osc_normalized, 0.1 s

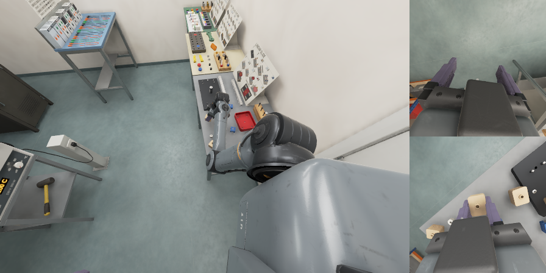R 276 -644 918, 34 -3 -94, -12 -99 -1, 35. L 579 275 968, 0 0 -100, 0 -100 0, 94. Base. Head -77 60. Camera 175 -65 1674, 11 -49 -87, -98 -22 0

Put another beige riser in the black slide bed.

[0.031, -0.120, 0.018, -0.004, -0.001, -0.216, 1.00, 0.000, 0.000, 0.000, 0.000, 0.000, 0.000, -1.00, 0.000, 0.000, 0.000, 0.000, 0.000]
